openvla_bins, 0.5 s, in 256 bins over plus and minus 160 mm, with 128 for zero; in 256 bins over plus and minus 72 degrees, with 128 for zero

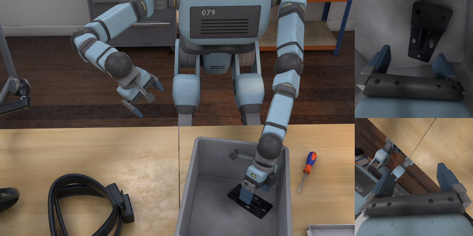R -93 -57 1269, 41 52 75, -61 77 -20, 94. L 246 236 1305, -17 87 47, 68 -24 69, 94. Camera 1089, -2 -77 -64

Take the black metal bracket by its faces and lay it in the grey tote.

128 128 128 128 128 128 255 129 111 116 128 128 128 255
